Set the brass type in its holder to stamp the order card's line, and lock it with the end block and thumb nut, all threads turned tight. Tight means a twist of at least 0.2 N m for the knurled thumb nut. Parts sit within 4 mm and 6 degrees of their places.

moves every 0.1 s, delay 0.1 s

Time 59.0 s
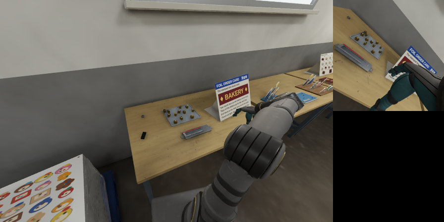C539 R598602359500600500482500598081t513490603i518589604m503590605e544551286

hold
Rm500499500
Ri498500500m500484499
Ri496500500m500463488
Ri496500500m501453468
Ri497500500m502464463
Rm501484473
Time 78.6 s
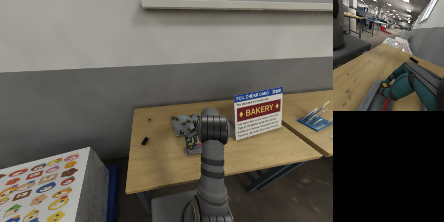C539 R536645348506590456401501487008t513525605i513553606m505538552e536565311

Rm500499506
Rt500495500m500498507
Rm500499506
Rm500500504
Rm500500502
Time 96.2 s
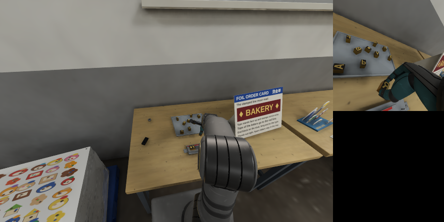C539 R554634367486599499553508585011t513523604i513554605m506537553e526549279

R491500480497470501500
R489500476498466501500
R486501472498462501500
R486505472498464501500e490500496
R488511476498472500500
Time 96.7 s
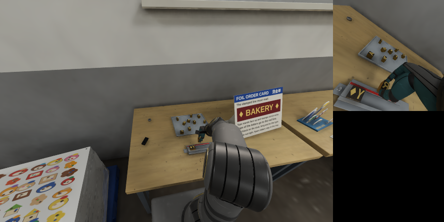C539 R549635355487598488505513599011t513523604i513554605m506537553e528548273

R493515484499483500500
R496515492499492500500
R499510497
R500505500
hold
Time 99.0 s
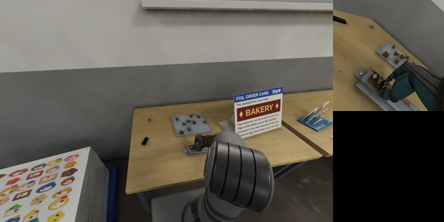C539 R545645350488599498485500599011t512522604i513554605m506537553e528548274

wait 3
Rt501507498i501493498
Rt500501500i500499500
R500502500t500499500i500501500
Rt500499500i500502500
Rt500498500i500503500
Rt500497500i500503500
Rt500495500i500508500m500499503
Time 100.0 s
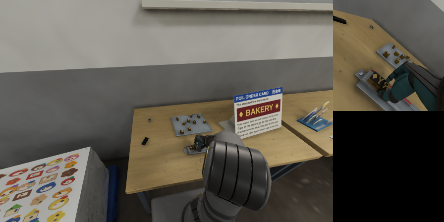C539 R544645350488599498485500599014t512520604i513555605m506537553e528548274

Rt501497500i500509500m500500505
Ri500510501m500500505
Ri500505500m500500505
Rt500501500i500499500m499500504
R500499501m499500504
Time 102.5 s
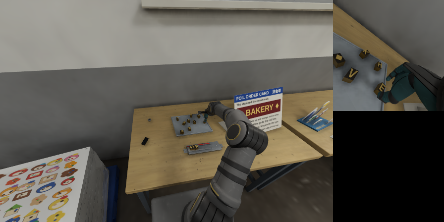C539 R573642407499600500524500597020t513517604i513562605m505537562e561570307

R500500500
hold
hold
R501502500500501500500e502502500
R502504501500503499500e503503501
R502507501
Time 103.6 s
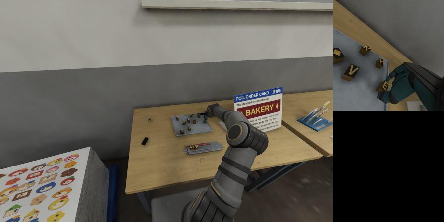C539 R573646408501600500526500596020t513517604i513562605m505537562e563572308

hold
hold
R500500500
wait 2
Rt500505500i500496500
hold
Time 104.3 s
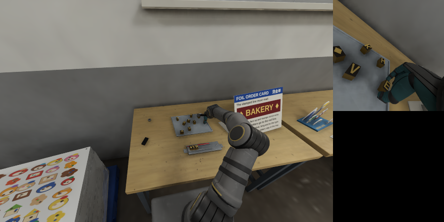C539 R573647408501600500527500596020t513517604i513562605m505537562e565573308

Ri500496500
Rt500504500i500496500
Rt500504500i500496500
Rt500504500i500496500
Rt500502499i500498499
Rt500507498i500493498m500500499
Rt501512497i502489497m500500497
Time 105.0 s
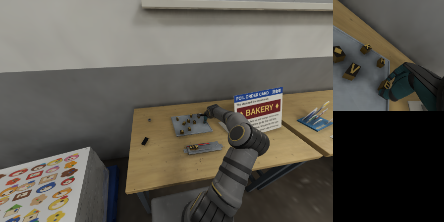C539 R573647408501600500527500596011t513523605i513557606m505537562e565573308

Rt501513496i502487496
R500497500t501513496m500500497
R500492500m500500497
R499482498500504500500e501495494
R498471495499510501500m500500497e498490491
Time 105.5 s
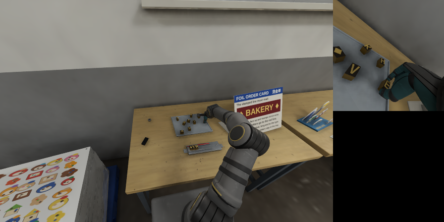C539 R573647408501600500527500596010t513524604i513556605m505537558e565573308

R495467487498521501500e492484488
R490472476498532501500e485478486
R487482468498541500500m500500498e483479487
R486491464498545500500e487485491
R487496466498546501500e493494497
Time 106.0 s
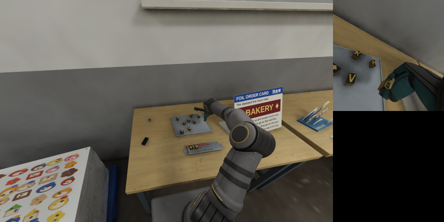C539 R570635400499600499557502582010t513524604i513556605m505537555e561566303

R487499467498545501500m500501498e497500502
R488500469498545502500e499505506
R488500470498546502500e497505509
R488500470499546502500
R487500471499546502500e496506510
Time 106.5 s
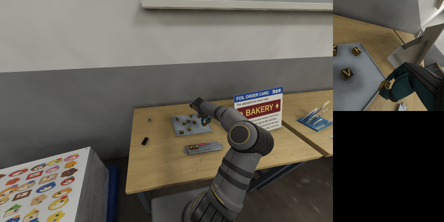C539 R565634387495600499594505533010t513524604i513556605m505538553e559565303

R488500470499546502500e500508509
R488500470499546502500
R488499470499546502500
R487500469500545502500
R487500468500545502500
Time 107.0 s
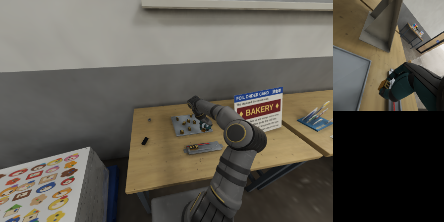C539 R560634374492600504593509465010t513524604i513556605m505538552e558567306

R487500466500546502500
R486501465500544502500
R485502464501541501500e485481484
R486504465501536501500e466473481
R490506471501528502500e462475483
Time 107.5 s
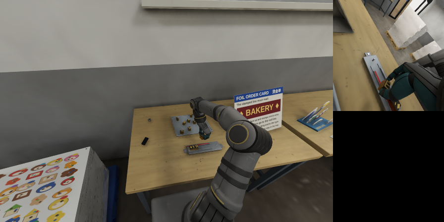C539 R554635360495599511550512414010t513524604i513556605m505538552e557563302

R495505483501517502500e476486489
R499503493
hold
hold
hold
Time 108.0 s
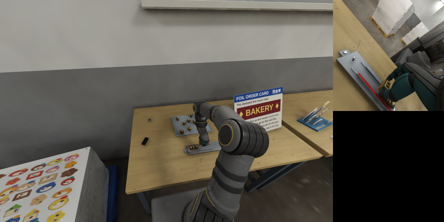C539 R551637351497599514521514403010t513524604i513556605m505538552e547557297

R500499500
R500493501502500501500
R501481503505501501500e501495489
R503469504508502501500e501492481
R504461504510503500500e501490476
R504459503511502500500e500490474
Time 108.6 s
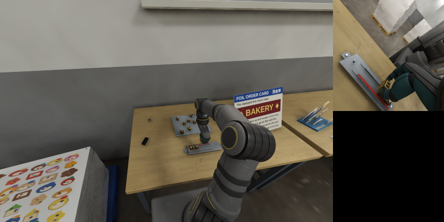C539 R551630352496598520520520404010t513524604i513556605m505538552e547555294

R503461502511502500500e501491475
R502465500510501501500e500492476
R500468499510501501500e496492477
R499472499510500500500e490493478
R498477499509500500500e485494481
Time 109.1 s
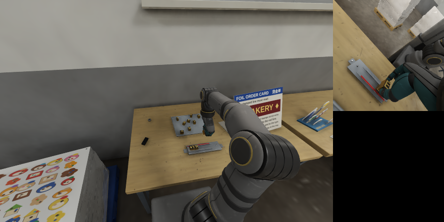C539 R552614353496593536518536408010t513524604i513556605m505538552e547551283

R498484499507500500500e483495485
R499490499505500500500e485496490
R499495500503500500500e489497494
hold
hold
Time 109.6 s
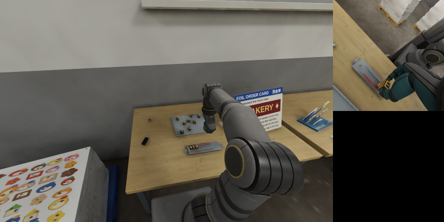C539 R552608353497590544518544412010t513524604i513556605m505538552e541549277

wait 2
R500499500
R500497500501500499500
R499494500501500498500e490499498
R497493500501500497500e486499498
R495495500500500496500e484499499
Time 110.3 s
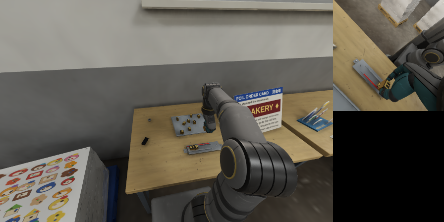C539 R551607352497589545518545412010t513524604i513556605m505538552e538549276

R495499501499500495500e478500503
R495504502497500494500e476501507
R496510502495500495500e478503512
R496514503495500496500e482503513
R498514502495500498500e488503512
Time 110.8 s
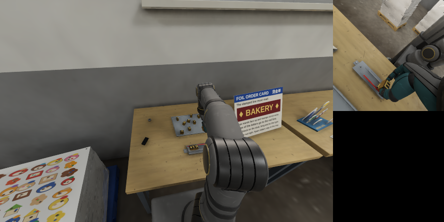C539 R549608353505591542522540411010t513524604i513556605m505538552e529549278

R499510501
R500505501498500500500t502512497
R500501500
hold
hold
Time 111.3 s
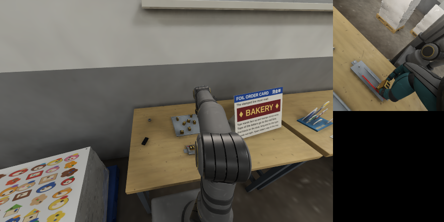C539 R549611353506592538522536409010t513524604i513555605m505538552e526550282

hold
R501507500498500501500
R502517499496501502500
R503532497490502504500
R503543496485502505500
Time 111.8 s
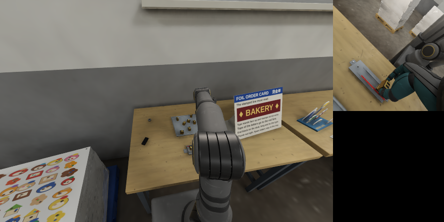C539 R549615352504593535521534408010t514524604i513555605m505538552e524550283

R504548496482502506500
R504547497484502506500
R503541497490502504500
R502534498
R501524499
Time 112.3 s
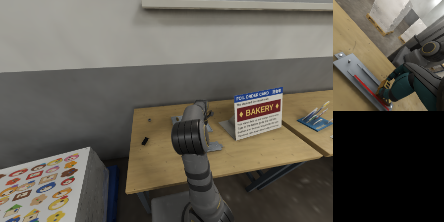C539 R550635350498599514516514402010t514524604i513555605m505538552e515559300

R501516500
R500508500
R500503500
hold
R500500500
hold
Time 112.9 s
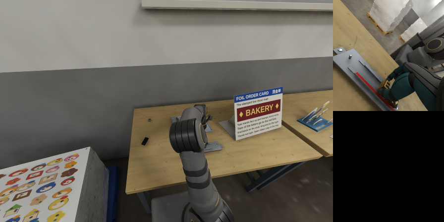C539 R550641350498599514516514402010t514524604i513555605m505538552e514561302

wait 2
R500501501500500501500
R499503502
R499504501
R500504500
R501503499
R501503499
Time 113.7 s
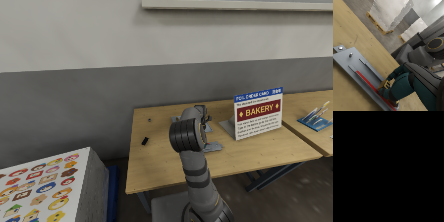C539 R550642350497599514516514402010t514524604i513555605m505538552e514562303

R500504500496500500500
R500505502492500499500
R499505504489499498500
R499504504490499498500
R498503503
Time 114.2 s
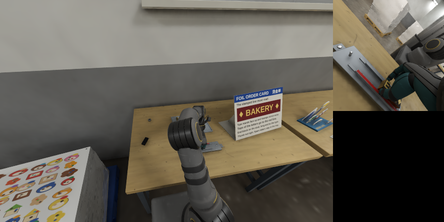C539 R550644350498600506516507402010t514524604i513556605m505538552e513565307

R499502502497500500500
R499501501
hold
hold
hold
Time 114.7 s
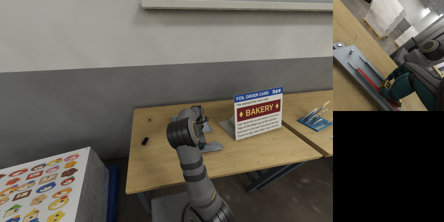C539 R549645350499600500517500401010t514525604i513556605m505538552e512568310

Rt500506499i501493499
Rt499500500i500499500
Rt500499500i500501500
Rt500498500i500501500
Rt500498500i500502500
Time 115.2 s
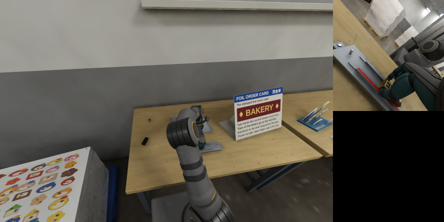C539 R549645350499600500517501401012t513523604i513558605m505538552e512568310

Rt500497500i500502500
Ri500503500
R501501500
hold
Rt500497500i500500499m500499504
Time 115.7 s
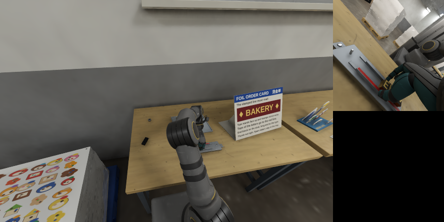C539 R549646350499600501517501401017t513520604i513561605m505538552e512568310

R500499500i500499500m500498506
Rm500499506
R500494500i499500500m500500505
R500486501500499500500t500499500m500500504
R501480511500490500500i500501500m500500503
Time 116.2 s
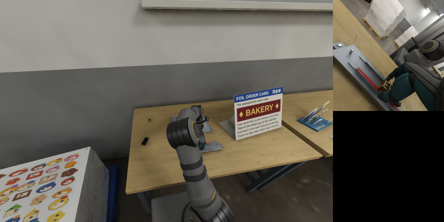C539 R549645350499600501517501401018t513518604i513561605m505536560e512568310

R501479528500476500500
R502484542500464500500
R501491548500457500500
R501497547500454500500
R501500544501452499500m500500501
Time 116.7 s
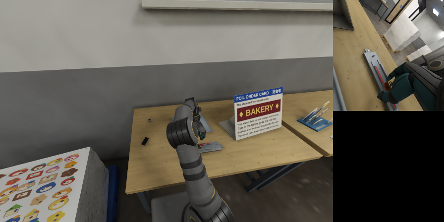C539 R549638364498600500557501418019t513517604i513562605m505536562e512569311

R501500542501452499500
R501500540501452499500
R501500539501452500500
R501500538501451500500
R501500537501451500500
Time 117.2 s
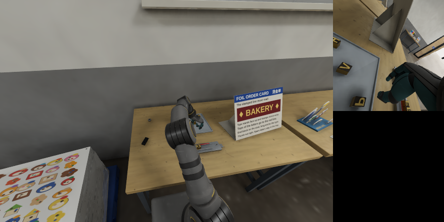C539 R550638383499600499597501476019t513517604i513562605m505536563e511570312

R501500537501452500500
R501500538501452500500
R502500539501452500500
R502500540502452500500
R501500542502452501500
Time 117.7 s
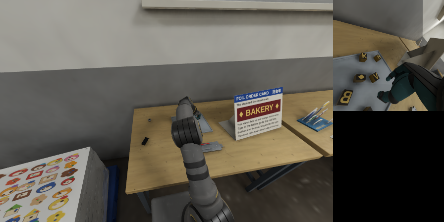C539 R550638399500600498588501548019t513517604i513562605m505536563e516567311

R501501544502453501500
R501501547501454501500
R502503545501459500500
R502506539502467501500
R502509529502477501500
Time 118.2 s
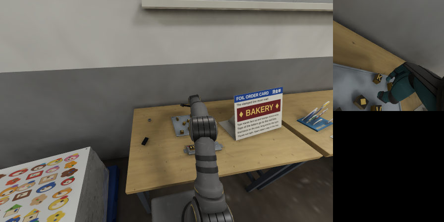C539 R550638418501600498539501592019t513517604i513562605m505536563e530571317

R501511517502487501500
R500510508501494501500
hold
R500503501
hold
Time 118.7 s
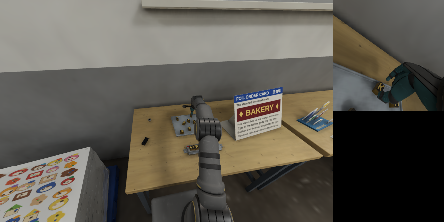C539 R550642425500600500523500597019t513517604i513562605m505536563e537578322

hold
hold
R500504500500501500500
R500507500
R499511500500501499500
R500512500
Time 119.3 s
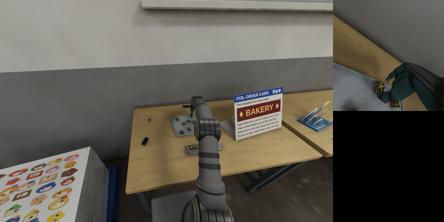C539 R550643425500600500524500597019t513517604i513562605m505536563e537578323

R500510500
R500507500
R500503500
hold
hold
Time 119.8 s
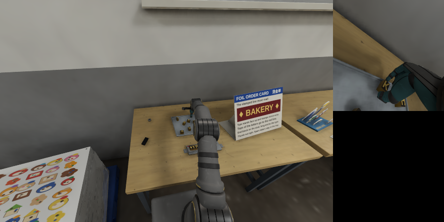C539 R550647425501600500524500597019t513517604i513562605m505536563e537579323

hold
Rt500505500i500496500
hold
Ri500496500
Rt500504500i500496500
Rt500504500i500496500
Rt500499500i500496500
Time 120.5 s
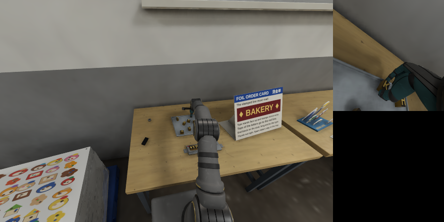C539 R550647425500600500524500597012t513522605i513557605m505536563e537579323

Rt500502499i500497499
Rt500508498i500493498m500500498
Rt501514496i501489496m500500497
Rt501514496i502489496
R500497500t501514496i502488496m500500497
R500491500i502488497m500500497
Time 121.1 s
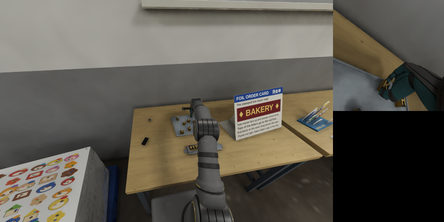C539 R550648425500600500524500597010t513524604i513555605m505536560e537580323

R500481497500504500500
R501469493499510501500m500500497
R501466482499521501500
R502472468498532501500
R503483456498541501500m500500498
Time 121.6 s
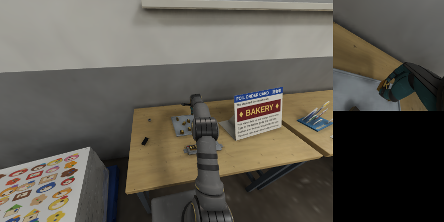C539 R550638421499600499539501592009t513524604i513556605m505536556e534575321

R504491453498546501500
R504496455498547501500
R504499458498547501500t501512497m500501499
R503499459498547502500
R503499460498547502500
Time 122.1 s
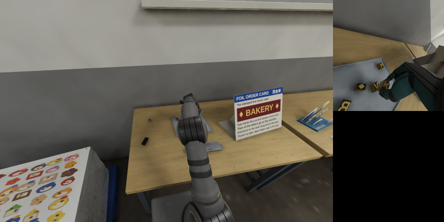C539 R551635402496600499588504547010t513524604i513556605m505537554e520568313

R503500461498547502500
R503500462498547502500
R503500462499547502500
R502500462499547502500
R502500461500547502500
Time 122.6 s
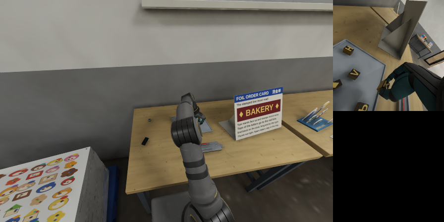C539 R552634387492600502599508485010t513524604i513555605m505537553e515568312

R503500460500547502500
R503500458500547502500
R503500456500547502500
R502501453501546502500
R502502451501544502500
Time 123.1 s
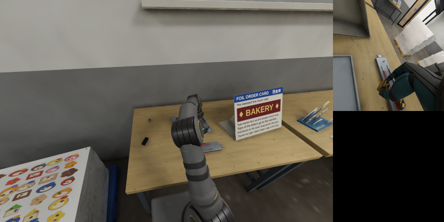C539 R553634367494599510559512420010t513524604i513556605m505537553e516566310

R502506454501537501500
R502512463500528501500
R502515475500517500500
R501515488
R501511496499503500500
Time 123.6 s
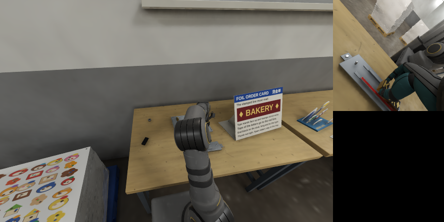C539 R554638351498599514517514403010t513524604i513556605m505537553e517561303

R500507499
hold
hold
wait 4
R499502501
R498504501500501500500
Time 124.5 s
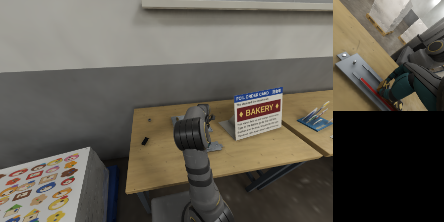C539 R554641350498599513516513402010t513524604i513556605m505537553e517561304

R498505501
R499504500
R500503499
R500503498
R500504500496500500500
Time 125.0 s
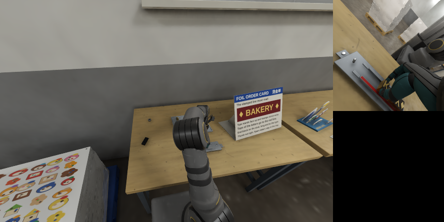C539 R554643350498599513515513402010t513524604i513556605m505537553e517562305

R500504502491500499500
R499505504489500498500
R499504504490500498500
R499503502494500499500
R499502501
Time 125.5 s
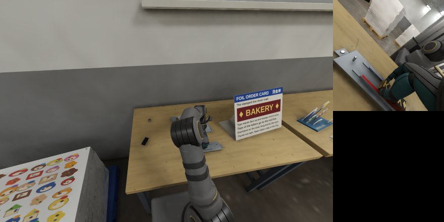C539 R553645351501600501515501401010t513524604i513555605m505537553e515567310

hold
hold
hold
Rt502509497i501490497m500500499
Rt500503499i500497499m500500499
R500500500t500499500i500501500m500500501
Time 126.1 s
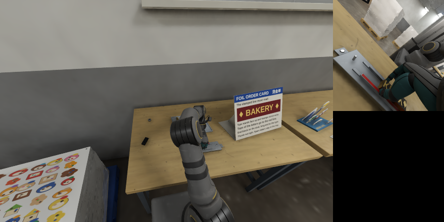C539 R553645351500600500515500401010t513524604i513556605m505537553e515568311

Rt500499500m500500501
Rt500498500i501502500
Rt500498500i500502500
Rt500496500i500504500
Ri500504500
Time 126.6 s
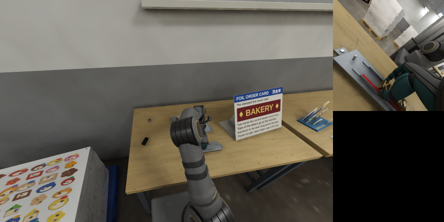C539 R553645351500600500515500401014t513522604i513558605m505537554e515568311

Rt500497500m500500502
Rt500498500i500501500m500499505
Rm500499506
Rm500500505
R500498501m500500504
